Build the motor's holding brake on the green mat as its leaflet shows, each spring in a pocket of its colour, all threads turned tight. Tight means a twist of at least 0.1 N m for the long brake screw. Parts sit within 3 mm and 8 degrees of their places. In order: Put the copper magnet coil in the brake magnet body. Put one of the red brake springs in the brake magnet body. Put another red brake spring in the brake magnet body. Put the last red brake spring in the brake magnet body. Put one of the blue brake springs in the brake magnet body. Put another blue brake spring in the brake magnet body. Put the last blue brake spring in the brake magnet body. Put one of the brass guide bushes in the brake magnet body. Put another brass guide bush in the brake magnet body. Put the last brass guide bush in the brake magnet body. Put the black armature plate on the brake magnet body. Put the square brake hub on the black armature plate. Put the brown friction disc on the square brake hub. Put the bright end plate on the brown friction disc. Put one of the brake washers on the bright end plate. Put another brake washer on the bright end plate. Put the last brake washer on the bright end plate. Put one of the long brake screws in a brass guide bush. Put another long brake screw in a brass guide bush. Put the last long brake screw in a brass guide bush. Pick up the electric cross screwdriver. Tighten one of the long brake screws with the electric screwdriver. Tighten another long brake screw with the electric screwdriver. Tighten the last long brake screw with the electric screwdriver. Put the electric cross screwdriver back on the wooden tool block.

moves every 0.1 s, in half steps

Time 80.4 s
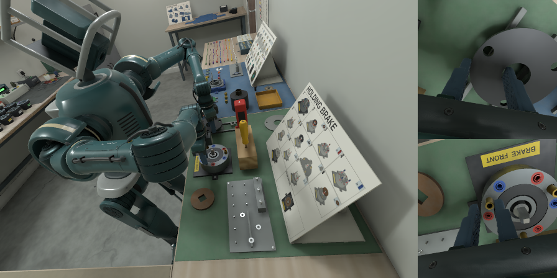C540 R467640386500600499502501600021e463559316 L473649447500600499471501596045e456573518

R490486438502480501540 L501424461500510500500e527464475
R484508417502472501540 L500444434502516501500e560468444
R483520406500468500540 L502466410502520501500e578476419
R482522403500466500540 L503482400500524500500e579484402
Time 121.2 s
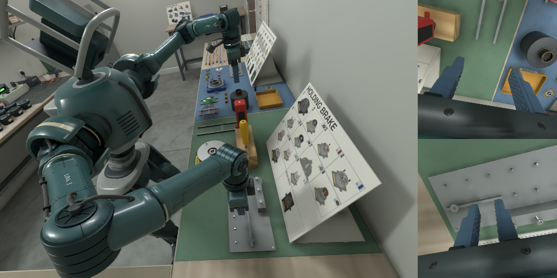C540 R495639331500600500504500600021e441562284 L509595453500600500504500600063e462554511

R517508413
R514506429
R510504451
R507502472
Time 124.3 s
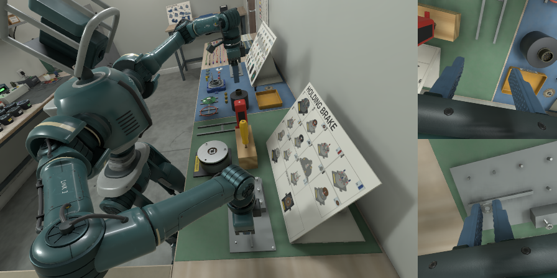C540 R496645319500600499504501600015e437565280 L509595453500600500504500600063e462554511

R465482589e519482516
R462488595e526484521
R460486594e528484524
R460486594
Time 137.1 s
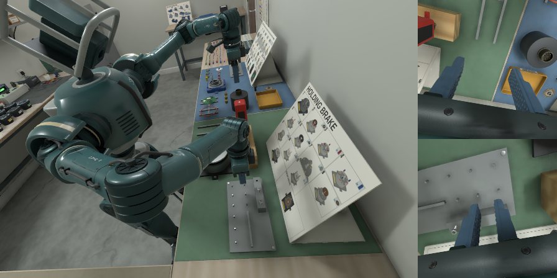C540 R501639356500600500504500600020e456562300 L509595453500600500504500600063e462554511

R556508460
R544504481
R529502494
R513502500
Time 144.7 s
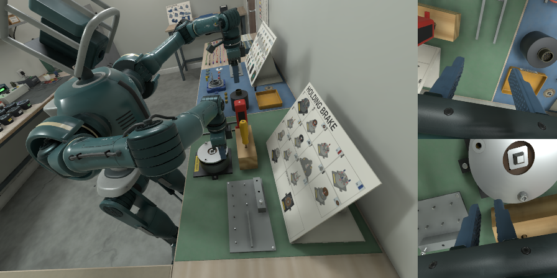C540 R486635382501600499504501600020e463556318 L509595453500600500504500600063e462554511

R506512394
R524512397
R543514403
R560514411
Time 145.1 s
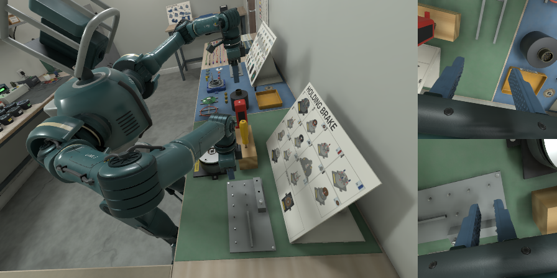C540 R493638360501600500504500600020e456558301 L509595453500600500504500600063e462554511

R569512415
R569512420
R562510430
R551508442
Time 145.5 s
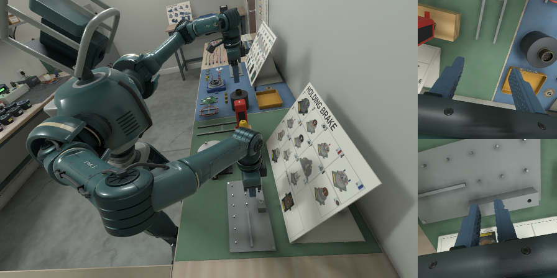C540 R507640344500600500504500600020e453562296 L509595453500600500504500600063e462554511

R537504460
R520504476
R510502489
hold
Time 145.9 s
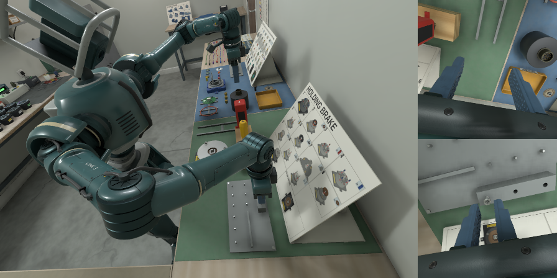C540 R511641339500600500504500600020e453564296 L509595453500600500504500600063e462554511

hold
hold
R500512500e503498504
R500524500
R499526502
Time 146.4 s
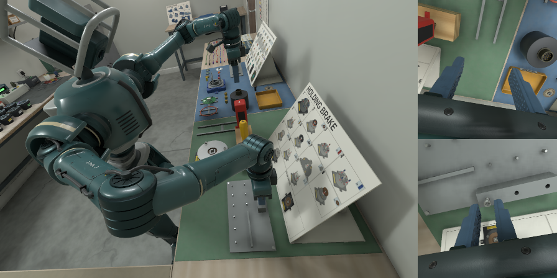C540 R511643339500600500504500600020e454564297 L509595453500600500504500600063e462554511

R497522501
R500512500
hold
R500500500
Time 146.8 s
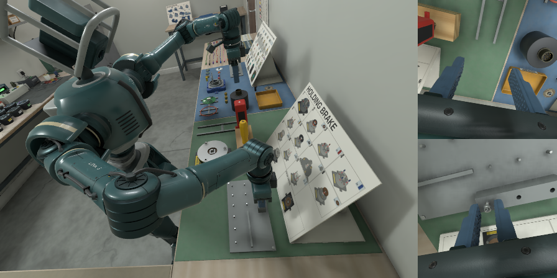C540 R511646339500600500504500600020e454566297 L509595453500600500504500600063e462554511

hold
R500500500500500500480
hold
hold
hold
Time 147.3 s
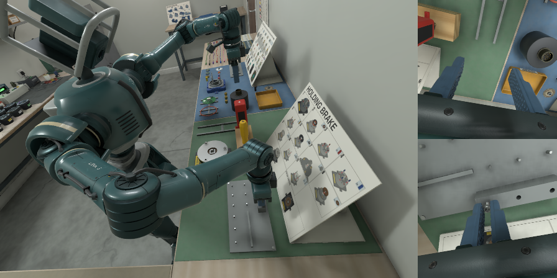C540 R511646339500600500504500600010e454566297 L509595453500600500504500600063e462554511

R500498500
R500490500
R500478500
R500460500
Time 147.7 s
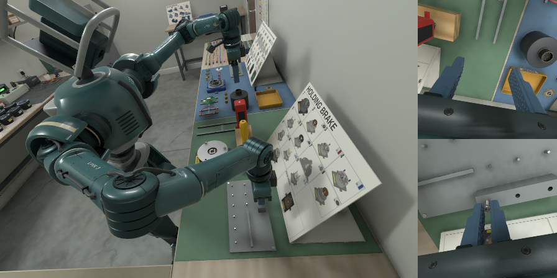C540 R511645339500600499504501600010e454565297 L509595453500600500504500600063e462554511

R497446501
R485446517
R470458536
R452472555
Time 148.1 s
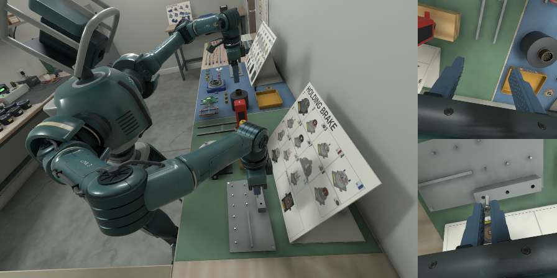C540 R508634342500600500504500600010e452559296 L509595453500600500504500600063e462554511

R440480567e500474509
R435486573
R435486573
R436486574
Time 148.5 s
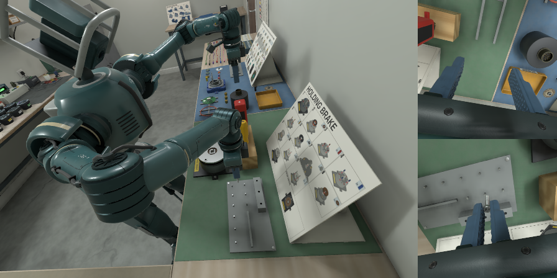C540 R494630358501600499504501600010e453554298 L509595453500600500504500600063e462554511

R436486574501500503500
R435486573
R435486573e518476542
R437486572
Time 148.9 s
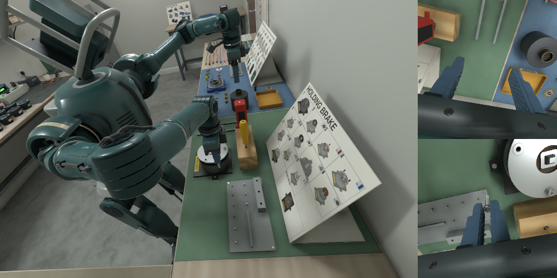C540 R479627374500600499504501600010e457550306 L509595453500600500504500600063e462554511

R440490567
R449496556
R462504544
R479512526
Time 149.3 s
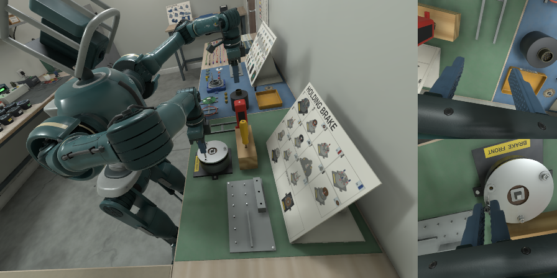C540 R468626387500600499504501600010e460548316 L509595453500600500504500600063e462554511

R491516509
R500512500
R501504498
hold
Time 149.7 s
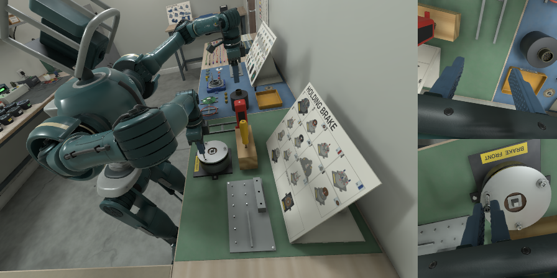C540 R467628388500600499504501600010e461549317 L509595453500600500504500600063e462554511

hold
R503506499
R503512499501500498500
R502514501
R502510501
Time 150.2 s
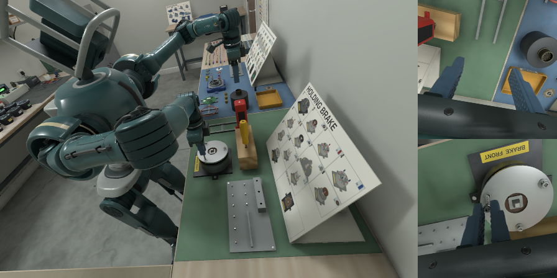C540 R468630388501600500504500600010e462550317 L509595453500600500504500600063e462554511

R500506500
R500502500
hold
hold
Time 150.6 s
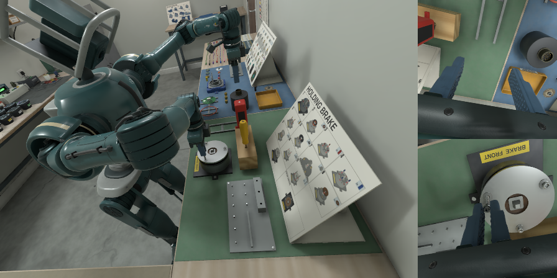C540 R468631388501600500504500600010e462551317 L509595453500600500504500600063e462554511

R500508500
R500516500
R500522500
R498524499
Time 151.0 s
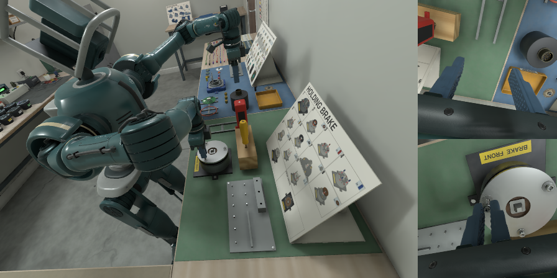C540 R468634388501600500504500600010e462552318 L509595453500600500504500600063e462554511

R497522501
R499516502e504506502
R500512500e502500501
R501508498e501500503
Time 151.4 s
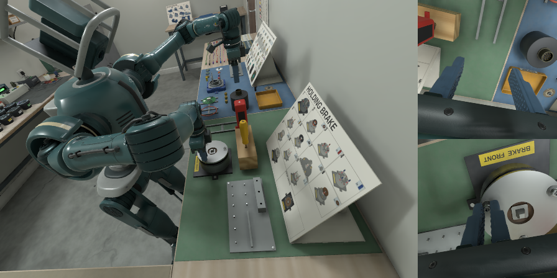C540 R468638388501600500504500600010e463554318 L509595453500600500504500600063e462554511

R500504500
hold
hold
hold
R500502500 L501500485
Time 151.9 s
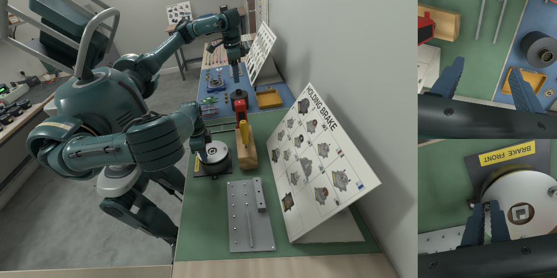C540 R468638388501600500504500600010e463554319 L509595453500600500504500600063e462554511

R500504500 L498500466
L497500437
R500502500502500501510 L495500412
L496500396
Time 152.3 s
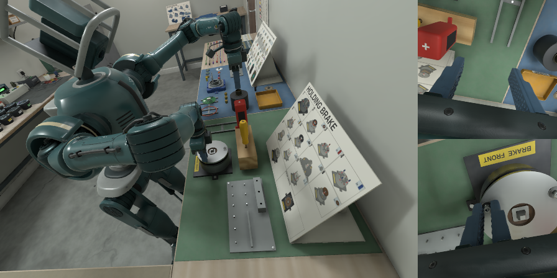C540 R468639388501600500504500600016e463554319 L508595438500600500504500600063e468552503

L495500394e541476427
L496500405
L496498423
L497500445
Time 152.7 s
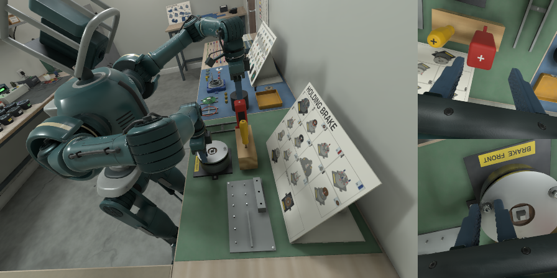C540 R468639388501600500504500600020e463555318 L508595419500600500504500600063e476548488

L497500468
L500500487
R500498500
R501486498 L500500500
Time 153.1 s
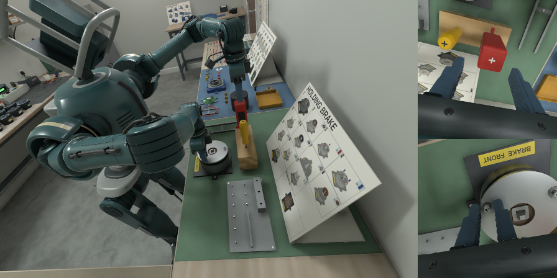C540 R468638388501600500504500600020e463555318 L507595416500600500504500600063e477548485

R502474492500500500540
R503472466500500500540
R507476435500500500540
R509484411500500500540
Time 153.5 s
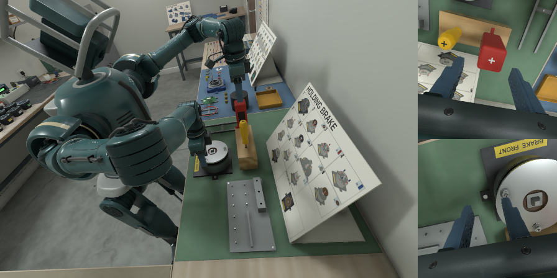C540 R469633380501600500504500600039e459552310 L507595416500600500504500600063e477548485

R510492399e444490416
R510494394e437496417
R509494396
R509494396
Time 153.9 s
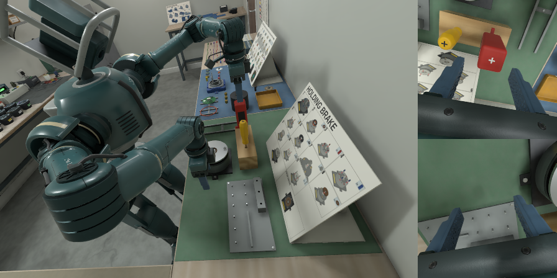C540 R471631355501600501504499600070e446551291 L507595416500600500504500600063e477548485

R510494399
R510494412
R507496428
R505498452
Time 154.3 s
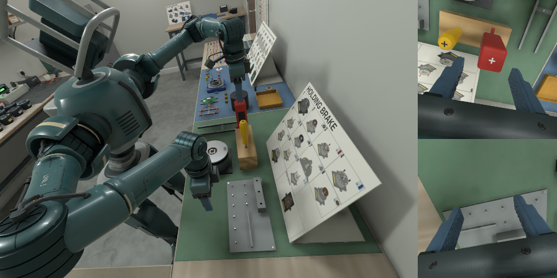C540 R473630337500600501504499600070e432555278 L507595416500600500504500600063e477548485

R504498469e482496491
R502500486e494494499
hold
R500500500
hold
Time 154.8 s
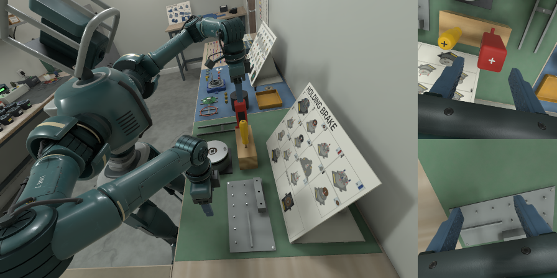C540 R473630334500600500504500600070e429554277 L507595416500600500504500600063e477548485

L500502500
L498510504
L497522507
L496540509
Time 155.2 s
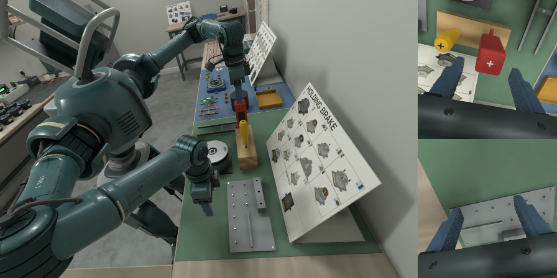C540 R473630334500600500504500600070e429554277 L507597416500600500504500600063e477549486

L497556507
L498562504
L499564502
L500560500
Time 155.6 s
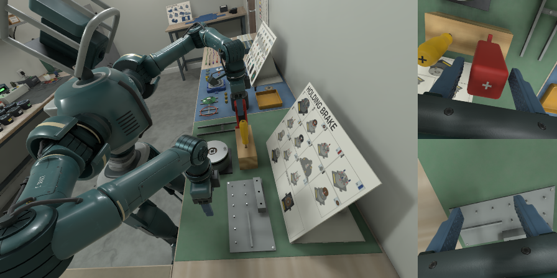C540 R473630334500600500504500600070e429554277 L506612417500600500504500600063e478555488

L500552500
L500536500
L500522500e500500500
L500510500e498498504
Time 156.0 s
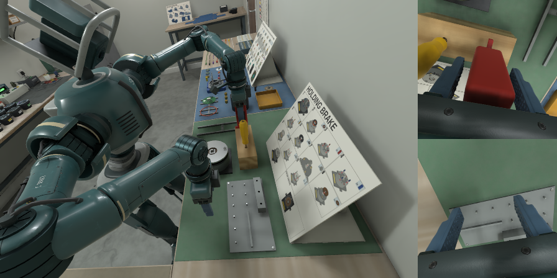C540 R473630334500600500504500600070e429554277 L507619417500600500504500600063e479558488

hold
hold
hold
L500500500500500500460
L500500500500500500460
L500500500500500500460
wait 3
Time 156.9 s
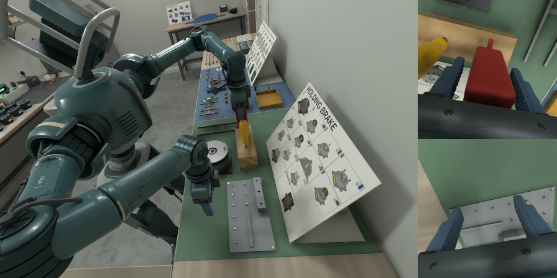C540 R473630334500600500504500600070e429554277 L507619417500600499504501600058e479558488

L500500500500500500460
L500500500500500500460
L500500500500500500460
L500500500500500500490
L500496500500500500490
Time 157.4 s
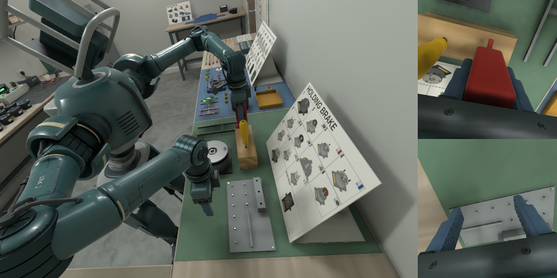C540 R473630334500600500504500600070e429554277 L507619417500600499504501600042e479558488

L500488500500500500490
L500472500
L500454500
L500436500
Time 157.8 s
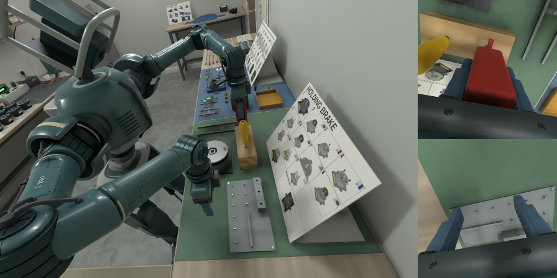C540 R474630334500600500504500600070e429554277 L507614418500600499504501600042e478556488

L500426500
L490428493
L475440482
L452458466e498468481
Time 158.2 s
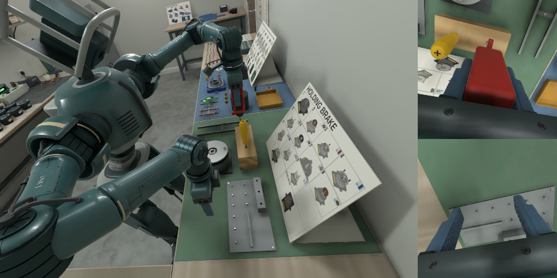C540 R474630334500600500504500600070e429554277 L504600416500600499504501600042e477550487

L427480448
L412492439
L409496435
L409496435
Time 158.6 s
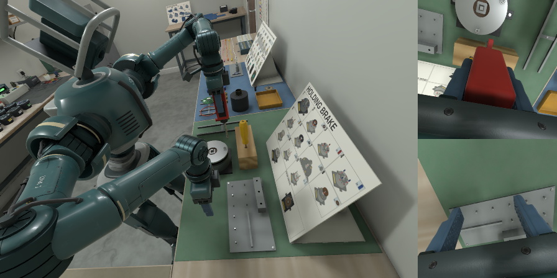C540 R473630334500600500504500600070e429554277 L489597405500600500504500600042e479545479

L409496435e505474438
L415496440e500472438
L426496450
L446502464
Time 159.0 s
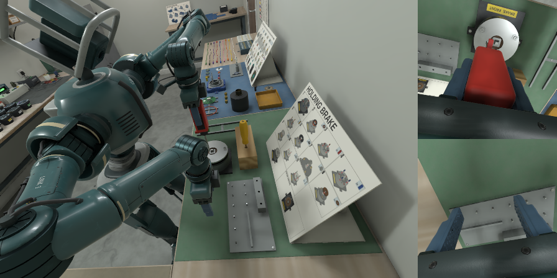C540 R473630334500600500504500600070e429554277 L469597390500600500504500600042e479540465

L472510480
L491510491
hold
hold
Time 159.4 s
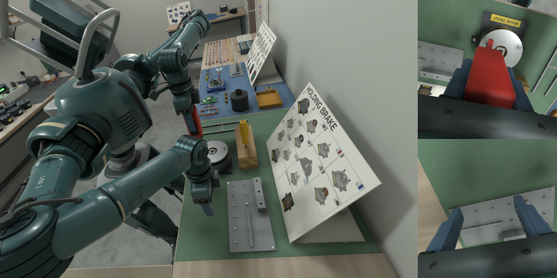C540 R474630334500600500504500600070e429554277 L465598388500600500504500600042e480540462

hold
L502506501
L502512501499500502500
L502512501
L502510501
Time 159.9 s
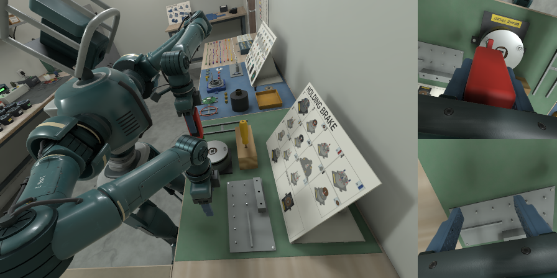C540 R473630334500600500504500600070e429554277 L465600388499600499504501600042e480541462

L500508500
L498508499
L498510499
L500512500
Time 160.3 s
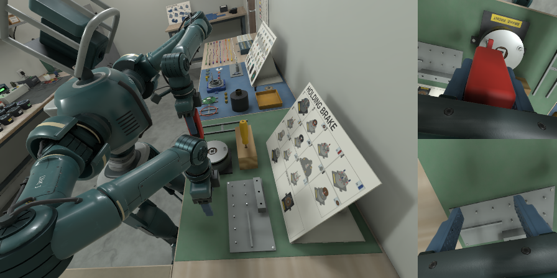C540 R473630334500600500504500600070e429554277 L465602388499600500504500600042e481542462

L500514500
hold
hold
L500514500
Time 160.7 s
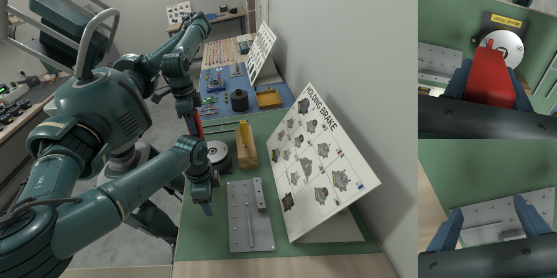C540 R473630334500600500504500600070e429554277 L465602388499600500503500600042e481542462

hold
hold
L500514500
hold
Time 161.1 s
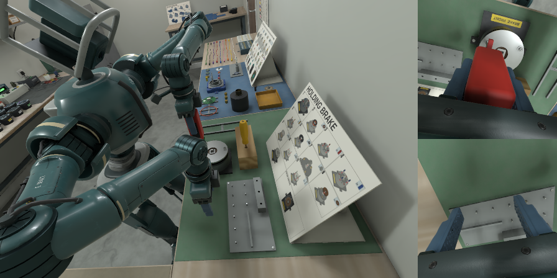C540 R473630334500600500504500600070e429554277 L465602388499600500503500600042e481542462

L500514500
hold
L500514500
hold
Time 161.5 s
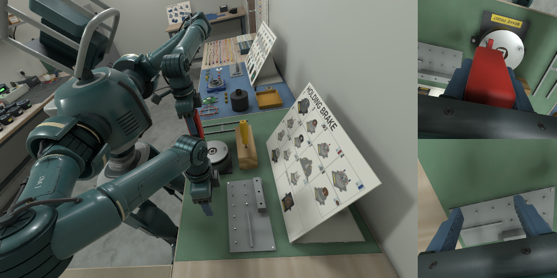C540 R473630334500600500504500600070e429554277 L465602388499600500503500600042e481542462

hold
hold
L500514500
hold
